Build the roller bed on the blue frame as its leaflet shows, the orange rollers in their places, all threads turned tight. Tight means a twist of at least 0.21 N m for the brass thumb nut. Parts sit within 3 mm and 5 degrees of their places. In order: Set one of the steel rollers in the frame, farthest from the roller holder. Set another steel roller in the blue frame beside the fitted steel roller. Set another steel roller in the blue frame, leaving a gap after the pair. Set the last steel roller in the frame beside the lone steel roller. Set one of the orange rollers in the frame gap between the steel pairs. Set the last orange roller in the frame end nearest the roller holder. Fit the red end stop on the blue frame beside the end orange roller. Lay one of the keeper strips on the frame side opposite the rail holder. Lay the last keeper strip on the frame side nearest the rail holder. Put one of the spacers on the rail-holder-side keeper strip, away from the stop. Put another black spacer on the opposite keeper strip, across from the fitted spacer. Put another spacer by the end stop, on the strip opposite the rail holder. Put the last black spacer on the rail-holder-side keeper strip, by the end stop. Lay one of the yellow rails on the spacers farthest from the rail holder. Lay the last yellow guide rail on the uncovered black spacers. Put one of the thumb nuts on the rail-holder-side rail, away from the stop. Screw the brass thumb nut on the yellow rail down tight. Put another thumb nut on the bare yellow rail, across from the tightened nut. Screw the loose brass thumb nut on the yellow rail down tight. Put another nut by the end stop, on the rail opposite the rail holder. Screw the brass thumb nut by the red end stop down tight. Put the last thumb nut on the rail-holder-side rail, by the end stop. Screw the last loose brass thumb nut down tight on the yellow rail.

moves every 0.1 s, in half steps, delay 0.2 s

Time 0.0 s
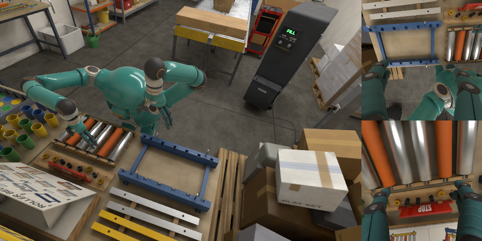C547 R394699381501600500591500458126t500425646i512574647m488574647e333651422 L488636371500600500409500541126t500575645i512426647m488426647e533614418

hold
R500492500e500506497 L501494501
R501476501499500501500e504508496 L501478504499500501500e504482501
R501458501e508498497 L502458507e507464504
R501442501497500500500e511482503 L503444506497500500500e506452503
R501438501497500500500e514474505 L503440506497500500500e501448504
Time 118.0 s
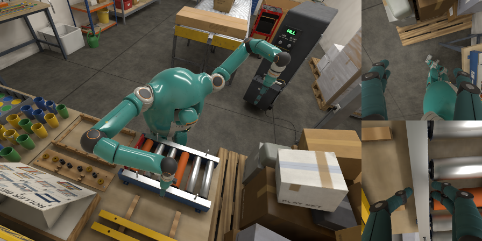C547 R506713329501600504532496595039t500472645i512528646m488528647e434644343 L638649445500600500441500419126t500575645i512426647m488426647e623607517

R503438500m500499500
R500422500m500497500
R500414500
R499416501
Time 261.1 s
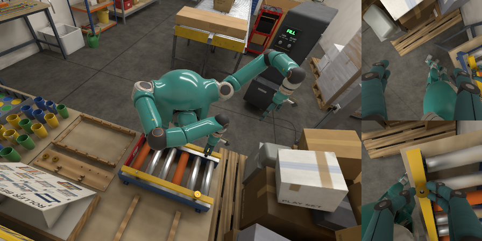C547 R563698377500600500436500424018t500481644i512516646m488517646e495644351 L639649410500600500422500437126t500575645i512426647m488426647e643607483

R500498500497622497500
R500498500499622499500
R500498500499622499500
R500498500499622499500
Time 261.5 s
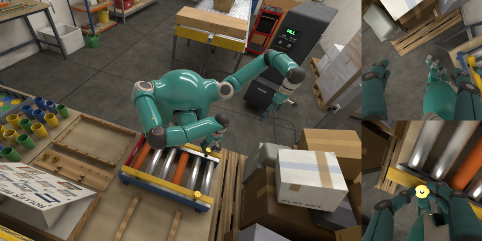C547 R563698377500600500400500502018t500481644i512516646m488517646e494642351 L639649410500600500422500437126t500575645i512426647m488426647e643607483

R500498500499622499500
R500498500499622499500
R500498500499620499500
R500498500499620499500
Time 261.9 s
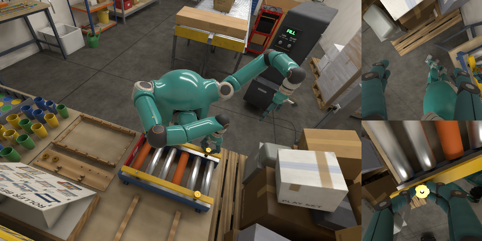C547 R563698377500600500439500579018t500481644i512516646m488517646e494640351 L639649410500600500422500437126t500575645i512426647m488426647e643607483

R500498500497622497500
R500498500497624497500t500518493i500486495m500486495
R500498500499622499500t500509497i500493498m500493498
R500498500499620499500t500500499i500501500m500501500
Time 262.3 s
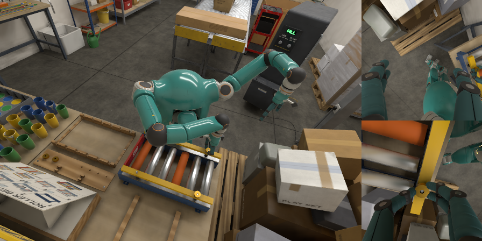C547 R563698377500600499523501597019t500481645i512516646m488517646e494637351 L639649410500600500422500437126t500575645i512426647m488426647e643607483

R500498500499560499500t500499500i500502500m500502500
R500498500500464500500t500498500i500503500m500503500
R500498500501400501500t500497500i500504500m500503500
R500500500501380501500t500497500m500503500
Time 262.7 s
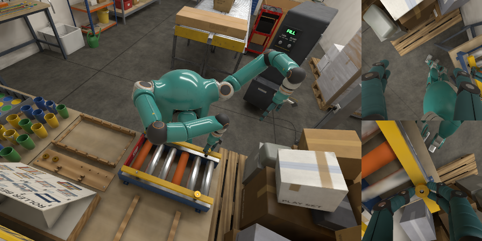C547 R563697377500600499557501582024t500478645i512519646m488519646e494636352 L639649410500600500422500437126t500575645i512426647m488426647e643607483

R501502501501378501500
R501500501500378503500i500503500m500503500
R500500500500378503500t500499500i500503500m500503500
R500500500501378501500i500503500m500503500
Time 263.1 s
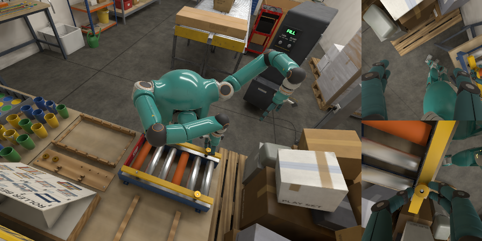C547 R563697377500600499472501596029t500475645i512522646m488522646e494639351 L639649410500600500422500437126t500575645i512426647m488426647e643607483

R500500500503380503500
R500500500501380501500t500499500
R500500500501378501500
R500500500501378501500
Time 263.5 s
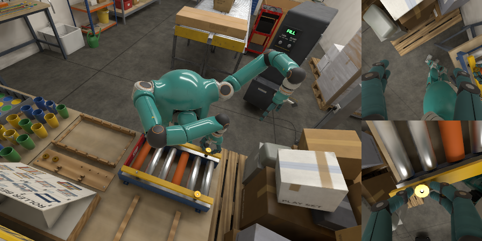C547 R563697377500600500408500539033t500475645i512524646m488525646e494641351 L639649410500600500422500437126t500575645i512426647m488426647e643607483

R500500500500378503500
R500500500501378501500
R500500500501378501500
R500500500501380501500
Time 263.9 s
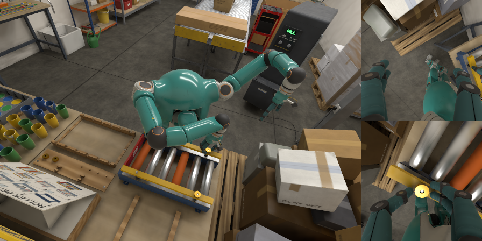C547 R563697377500600500412500452034t500474645i512525646m488525646e495643351 L639649410500600500422500437126t500575645i512426647m488426647e643607483

R500500500501378501500
R500500500501378501500
R500500500501378501500
R500500500501380501500
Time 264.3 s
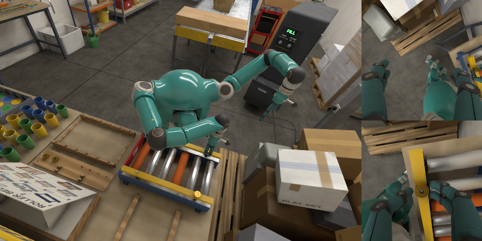C547 R563697377500600500482500402034t500474645i512525646m488525646e494645351 L639649410500600500422500437126t500575645i512426647m488426647e643607483

R500500500501378501500
R500500500501378501500
R501500501501378501500t500504500i500496500m500496500
R501500501500380503500
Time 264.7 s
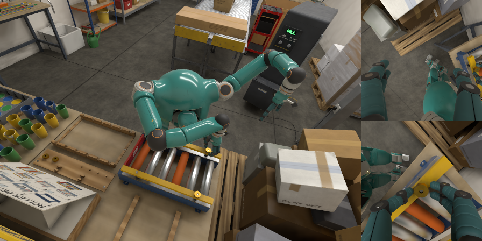C547 R563697377500600500565500424034t500474645i512525646m488525646e495646351 L639649410500600500422500437126t500575645i512426647m488426647e643607483

R500500500500378503500i500496500m500496500
R499500499501380501500t500499500i500496500m500496500
R499500499501440501500t500499500i500496500m500496500
R500500500500536500500i500496500m500496500
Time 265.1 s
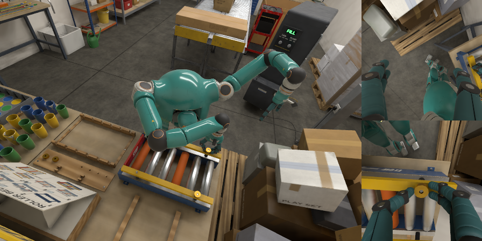C547 R563697377500600500600500503027t500477645i512520646m488521646e495647351 L639649410500600500422500437126t500575645i512426647m488426647e643607483

R500500500499600499500i500496500m500496500
R500500500499620499500i500499500m500496500
R500500500499624499500i500501500m500495500
R500500500499622499500t500507498i500495498m500495498
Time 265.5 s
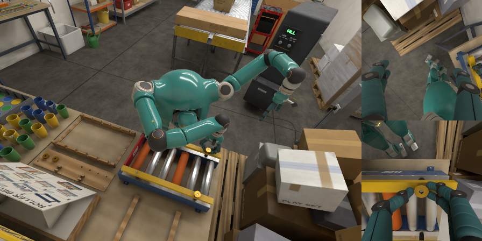C547 R563697377500600500588500453025t500476645i512517646m488518647e495646351 L639649410500600500422500437126t500575645i512426647m488426647e643607483

R499500501499622499500t500519493i500486495m500486494
R499500501499624499500t500529487i500478491m500478490
R500498500497622497500t500521491i500483493m500483492
R500498500497622497500t500519492m500483493
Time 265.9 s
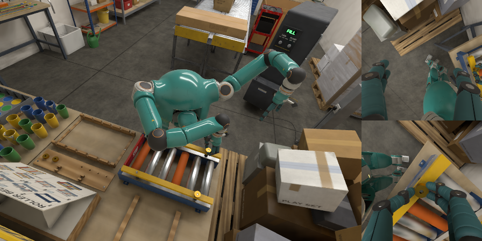C547 R563698377499600500518500402019t500479644i512516646m488516646e495645351 L639649410500600500422500437126t500575645i512426647m488426647e643607483

R500498500499622499500
R500498500500624497500
R500498500497624497500
R501498501497622497500
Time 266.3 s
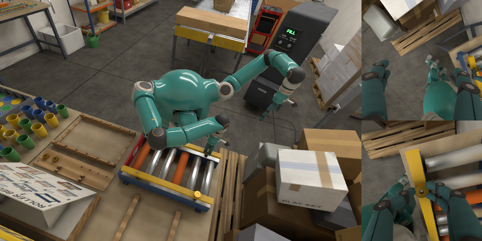C547 R563698377500600500434500425019t500480644i512515646m488515646e494643351 L639649410500600500422500437126t500575645i512426647m488426647e643607483

R501498501499620499500
R501498501500624497500t500520492i500482493m500482493
R501498501499624499500t500523489i500480491m500480491
R501498501499622499500t500526487i500478490m500478490
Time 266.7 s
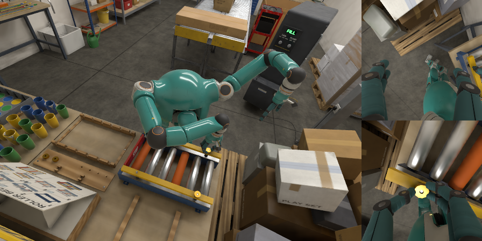C547 R563698377500600500400500505019t500480644i512515646m488516646e494642351 L639649410500600500422500437126t500575645i512426647m488426647e643607483

R501498501499622499500t500528486i500477489m500477489
R501498501497624497500
R503498500497624497500t500527487
R503498500499622496500
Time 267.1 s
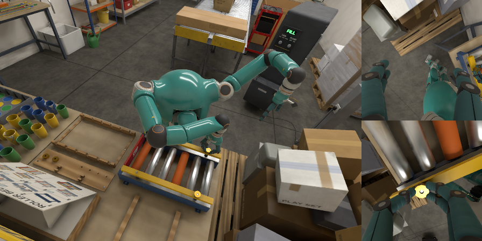C547 R563698377499600500441500581018t500480644i512515646m488515646e494640351 L639649410500600500422500437126t500575645i512426647m488426647e643607483

R501496499500614497500e499496501
R501496499499604499500
R501498499499594499500
R501498499499584499500
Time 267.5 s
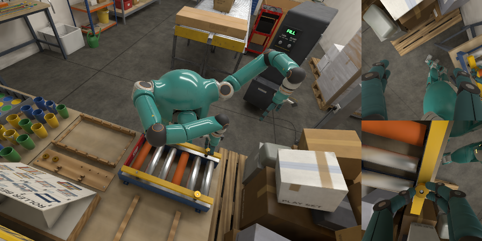C547 R563698377500600500521500598018t500480644i512515646m488515646e494638351 L639649410500600500422500437126t500575645i512426647m488426647e643607483

R501496499499574499500
R501496499497568500500
R501498499497548500500
R501498499499522499500
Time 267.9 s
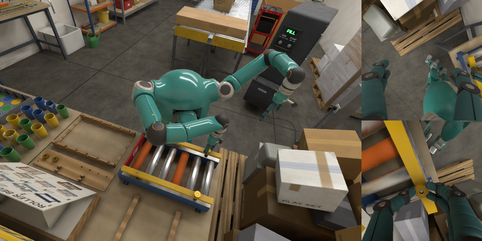C547 R563698377500600500569500572018t500480644i512515646m488515646e494637352 L639649410500600500422500437126t500575645i512426647m488426647e644607483

hold
R500500500500500500500
hold
hold
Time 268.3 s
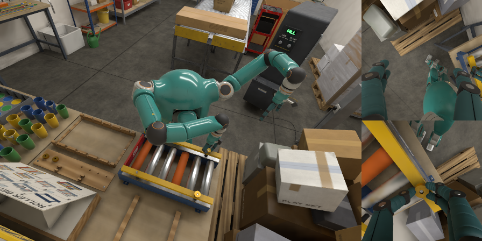C547 R563698377500600500575500566018t500480644i512515645m488515646e494636352 L639649410500600500422500437126t500575645i512426647m488426647e644607483

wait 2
Rt500525488i500479491m500479491
Rt500512496i500490497m500490497
Rt500499500i500501500m500501500
Rt500498500i500502500m500502500
Rt500498500i500503500m500503500
Rt500497500i500503500m500503500
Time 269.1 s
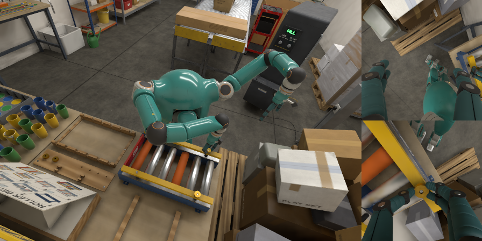C547 R563698377500600500575500566022t500477645i512517646m488517646e494636352 L639649410500600500422500437126t500575645i512426647m488426647e644607483

Rt500495500i500508500m500508500
Rt500495500i500508500
Rt500498500
hold
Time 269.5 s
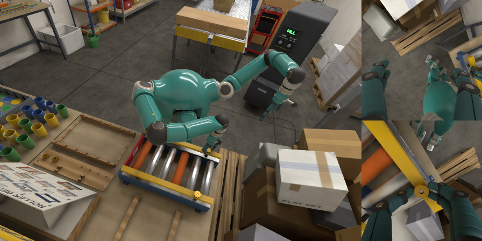C547 R563698377500600500575500566033t500473645i512523646m488523646e494636352 L639649410500600500422500437126t500575645i512426647m488426647e644607483

hold
R500480500t500501501i500500501
R500454500
R500442500
